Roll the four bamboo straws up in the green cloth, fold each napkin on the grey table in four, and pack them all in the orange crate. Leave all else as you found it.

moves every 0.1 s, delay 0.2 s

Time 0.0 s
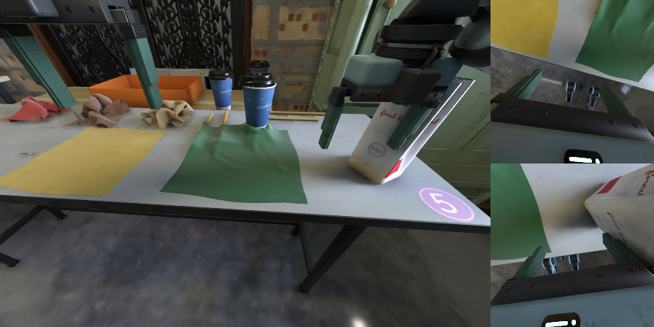C541 R550544308501600501600499498110e608522271 L456522303501600500600499497110e397504270 E501540

hold
R500499500 L500499500
R500496500e500496499 L500496499e500495498
R500491499e499492498 L500492499e500490497
R500487499e499488497 L500487499e501486496
R500485499e499485497 L500485499e501484496
R500482500e498482496 L500482500e501482496
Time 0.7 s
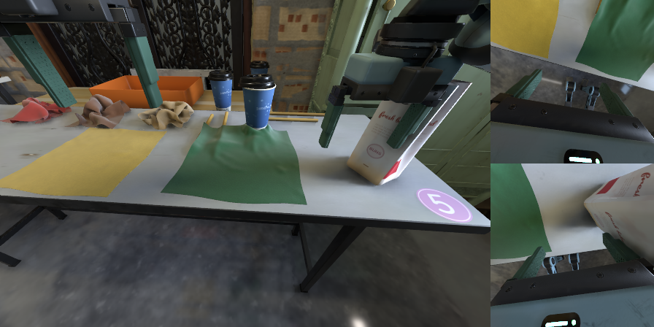C541 R550543308501600500600499498110e608522271 L456522303501600500600499497110e397503269 E501540

R500478500501500500500e497479495 L500478500501500500500e502479496
R500476499e497478496 L500475499e503478496
R500474499e496477496 L500474499e504477496
R500477500e496478496 L500477500e503478496
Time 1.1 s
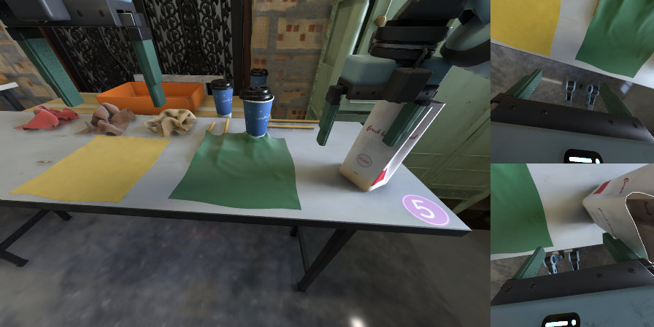C541 R550544311501600501600499498110e607524273 L456523307501600500600499497110e398505271 E501540

R500479500e497479496 L500479500e503479496
R500483500e498481496 L500483500e502482497
R500483500e498482496 L500483500e502482497
R500482501e498482497 L500482500e502481497
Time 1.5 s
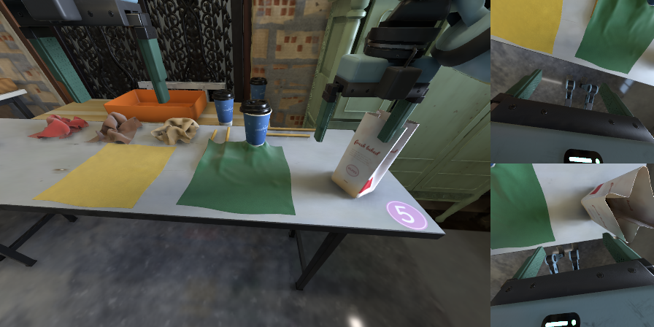C541 R550544315501600501600499498110e606524275 L456522310501600500600499497110e399505273 E501540

R500480500e497480497 L500481500e502480497
R500479500e498479496 L500479500e502479497
R500479500e498478496 L500478501e503478496
R500482500e498480497 L500481501e502480497
